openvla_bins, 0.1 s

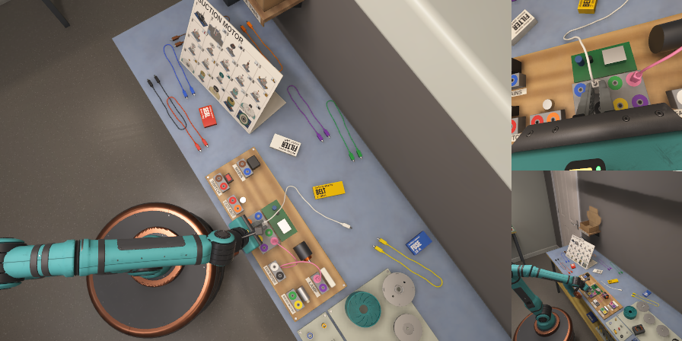R 20 188 1206, 55 -16 82, 54 82 -20, 11. Base. Camera 1268, -1 -23 -97

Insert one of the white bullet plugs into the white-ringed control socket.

128 128 127 128 128 128 55 128 128 128
